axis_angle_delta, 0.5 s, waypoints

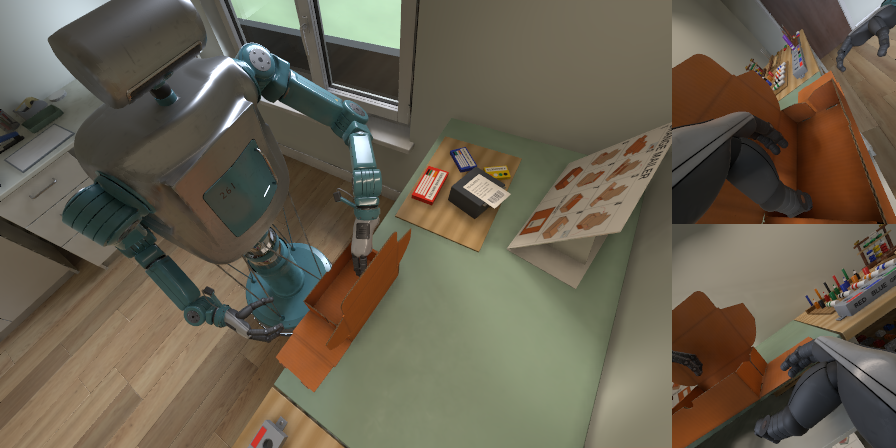R 267 -208 794, 58 79 -19, 81 -59 3, 73, tips 15 3 124, 21 91 125, 4 91 125. L 451 22 873, 9 -7 -99, -32 94 -9, 68, tips 15 -5 124, 21 -88 126, 4 -88 125. Base. Camera 655 -280 1638, -36 41 -84, 87 47 -15

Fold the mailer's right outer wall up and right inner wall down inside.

right position: 1.2 -0.1 -6.4; rotation: 0.48 0.21 -0.85 3.6; gripper: 7.2; thumb: 0.0 0.0 0.0; index: 0.0 0.0 0.0; middle: 0.0 0.0 0.0
left position: -1.3 -2.1 -4.6; rotation: -0.21 0.82 0.53 18.0; gripper: 6.8; thumb: 0.1 0.0 0.0; index: 0.0 -0.1 0.0; middle: 0.0 -0.1 0.0
